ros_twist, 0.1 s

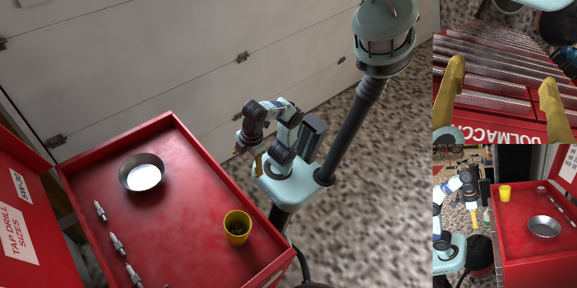R 252 10 1396, 1 0 -100, 0 100 0, 100. Camera 657 401 2181, -36 -51 -78, -81 59 0

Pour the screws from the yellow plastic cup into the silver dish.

twist: {linear: {x: -0.001, y: 0.002, z: 0.103}, angular: {x: 0.00, y: 0.00, z: 0.00}}
gripper: {position: 0.100}
